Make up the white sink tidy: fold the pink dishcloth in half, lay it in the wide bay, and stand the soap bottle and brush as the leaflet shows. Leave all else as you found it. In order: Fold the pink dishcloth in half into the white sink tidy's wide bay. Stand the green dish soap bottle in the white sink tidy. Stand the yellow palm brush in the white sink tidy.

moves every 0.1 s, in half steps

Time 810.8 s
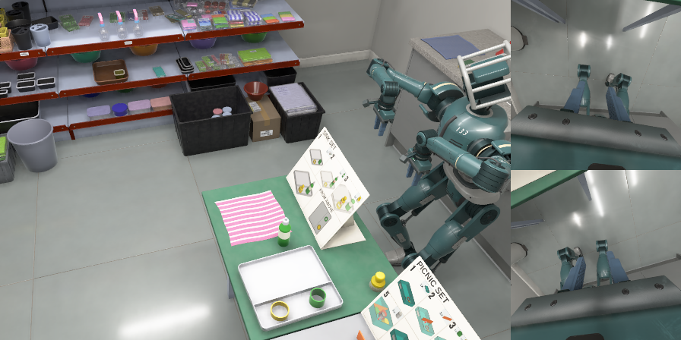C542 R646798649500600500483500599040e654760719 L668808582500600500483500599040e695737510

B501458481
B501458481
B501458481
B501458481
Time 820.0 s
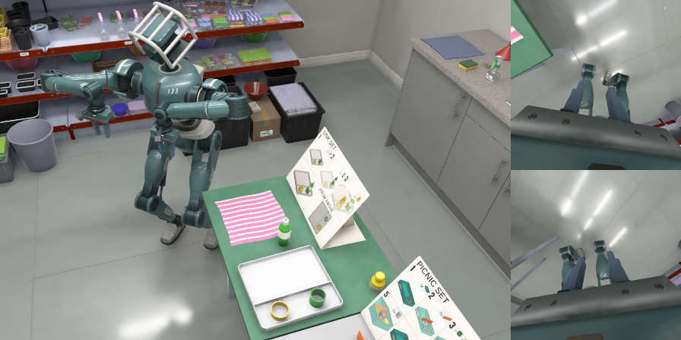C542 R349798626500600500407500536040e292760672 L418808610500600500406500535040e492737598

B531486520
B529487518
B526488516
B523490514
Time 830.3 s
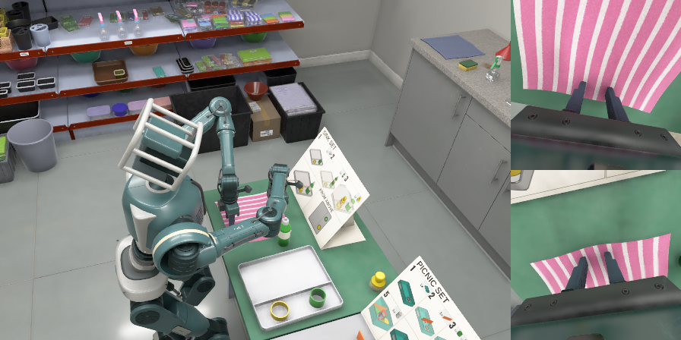C542 R535849571501600500532500405031e521783499 L486848555500600500532500405032e474755619

R500506500499500502490 L500504500498500499490
R500506500499500502490 L500504500498500499490
R500506500500500500490 L500504500500500500490
R500506500500500500491 L500504500500500500490
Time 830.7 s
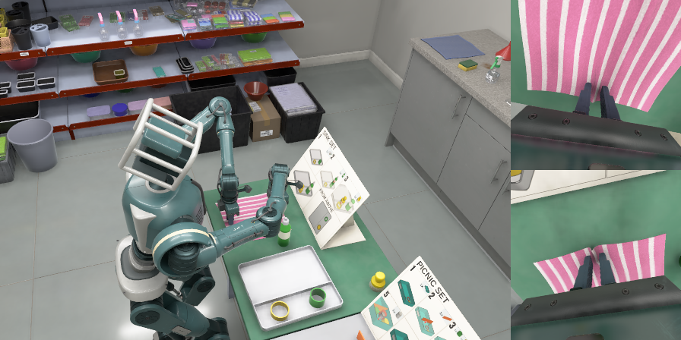C542 R535849572500600500532500405013e521783499 L486848555501600500532500405014e474755619

R501506498500500500494 L500504500499500502493
R501506498499500502495 L500504500499500502494
hold
L500504500500500500495
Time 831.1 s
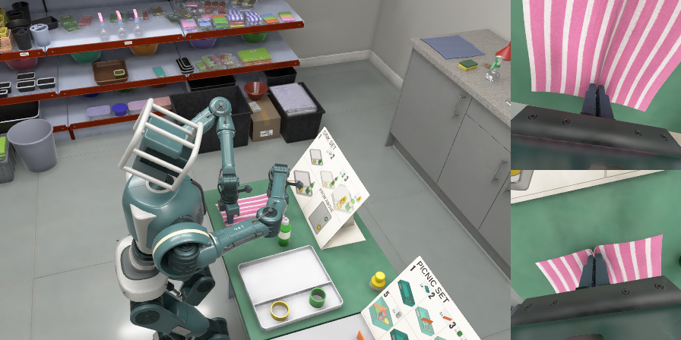C542 R535849571500600500532500405002e521783498 L486848555500600500532500405004e474755619

hold
hold
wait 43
R501486498 L501484498
R501462496 L501460496
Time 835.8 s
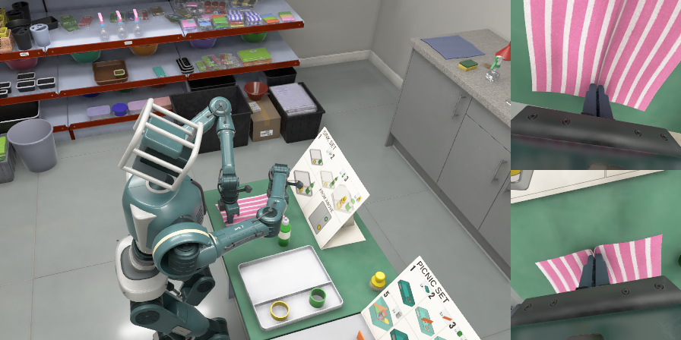C542 R535848571500600500533500405002e521782498 L486847555500600500532500405002e474754619

R504432493 L502432492498500499500
R504416486 L502416486e477450500
R508404477499500498500 L506404477498500499500e479442492
R512400470497500497500 L510400470e483444485
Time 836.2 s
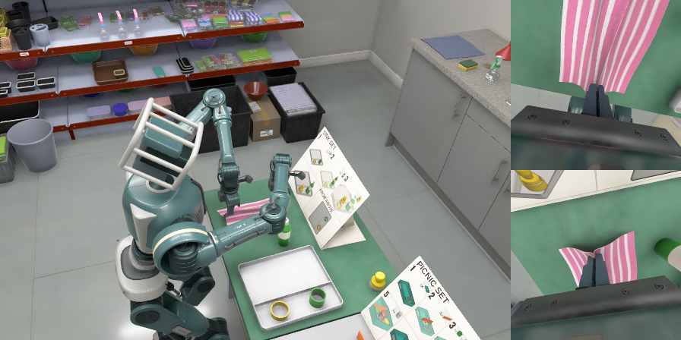C542 R536831568500600500532500405002e524773494 L487830552501600499532499405002e469744619

R513396466496500499500 L514396464498500499500e484448483
R512394464 L514396464496500499500e486456482
R514392462498500499500 L514394462e487454480
R512396462496500499500 L512394462498500501500e490458477
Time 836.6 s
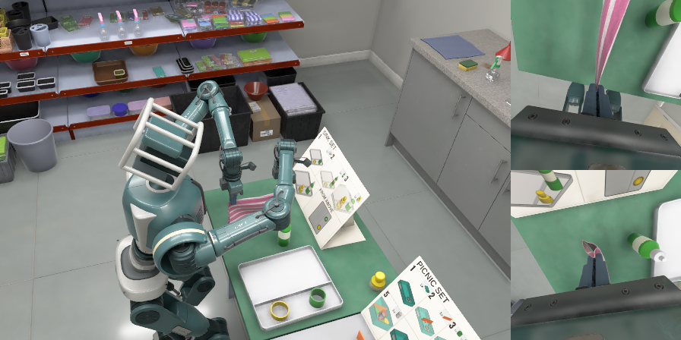C542 R539809561501600498532498405002e527761488 L490808544502600498532497405002e466734615

R514398464 L512394462498500501500e490460475
R514396464496500499500e490432483 L514396462496500499500e493462473
R514398462496498499500e484424481 L515400460496500499500e496464470
R516404457494498498500e479420476 L516406455496500499500e501466463
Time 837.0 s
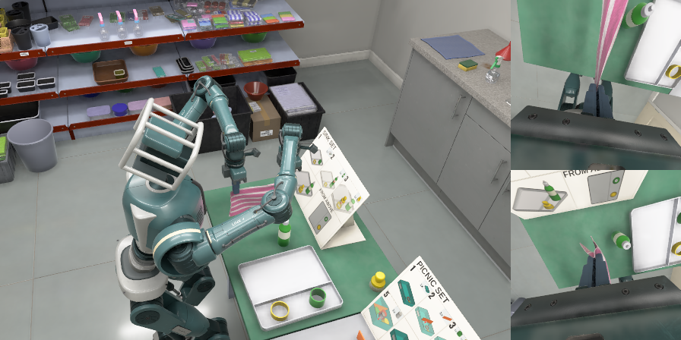C542 R542786553502600496533495406002e525748484 L493786536502600495532495406002e465725609

R522432440492500498500e485432461 L522430440494500498500e515472452
R529458421490500497500e492444442 L529456421491500496500e528480441
R536480404488500497500e500460428 L536480404489500495500e536488433
R538494396487500495500e502468422 L538496394486500496500e542494426
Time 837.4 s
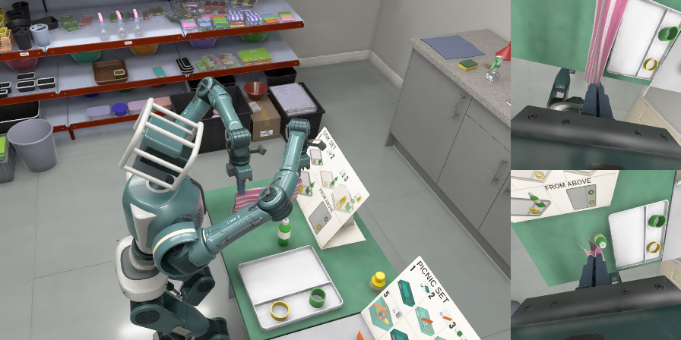C542 R548776537504599489533489406002e523735473 L499775521504599490532489406002e470721597

R536510394487500495500e502478422 L538510394485500496500e542502426
R537522398486500496500e503492424 L537524398485498494500
R535542406488500497500e510508430 L536544404487498495500
R531560413489500495500 L534562412487500495500
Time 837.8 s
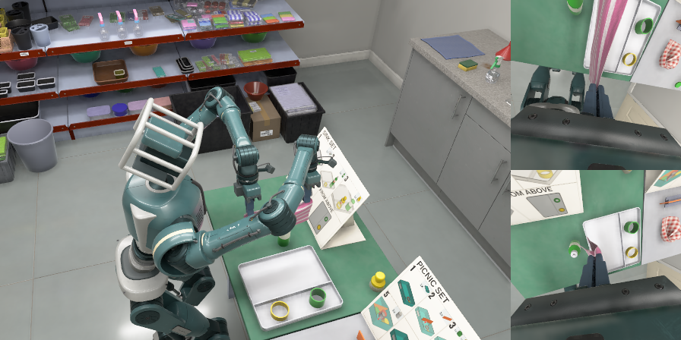C542 R555780516507598481532480408002e524733457 L506779499507598481532480408002e478722581

R530572419489500495500 L532572417489500495500
R530574419488500497500 L530576419489500495500
R530574419488500497500 L530578419487500495500
R530574419489500495500 L532578419487500495500
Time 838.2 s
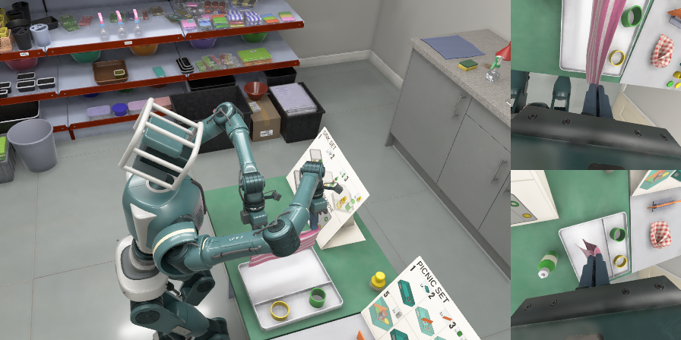C542 R561796498509596473532471410002e527740444 L512795481510596473531471409002e487729568

R529574423489500495500e502526455 L531576421488498497500
R528568425488500497500 L528572425488498497500e521544435
R522554440492500498500 L522558440491500496500
R515538458495500497500 L515542458493500496500
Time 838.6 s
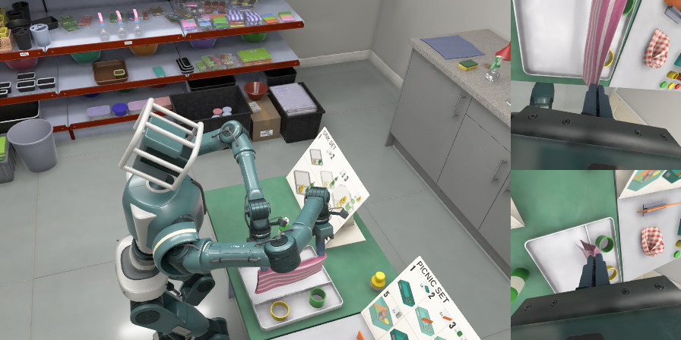C542 R567810483511593466531464412002e527745436 L518809466512593466531464412002e491738555

R508520479 L509524480
L503508495
hold
hold
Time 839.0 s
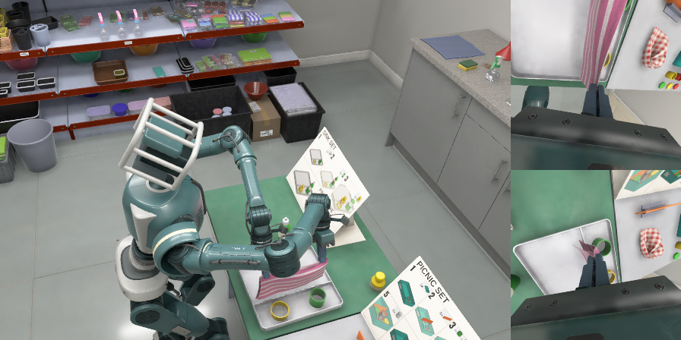C542 R568813480513593465531463413002e527746434 L519812463512593465531462413002e492741553

hold
hold
hold
R501498502
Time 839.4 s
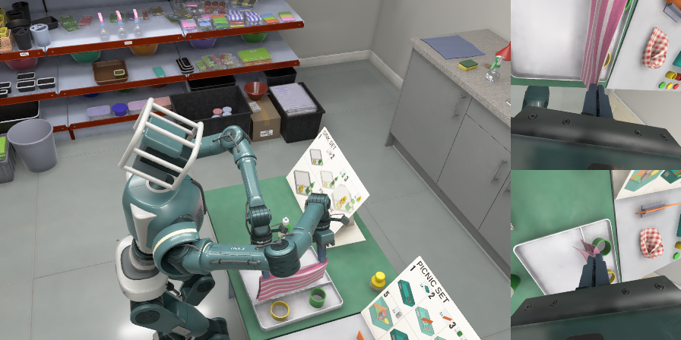C542 R568813480513593465531463413002e527746434 L519812463512593465531463413002e492741553

hold
hold
hold
hold
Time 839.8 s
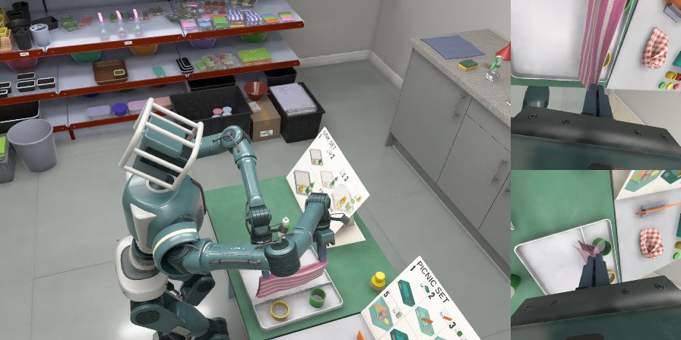C542 R568812480513593465531463413002e527746434 L519812463513593465531463413002e492741553

hold
hold
hold
hold
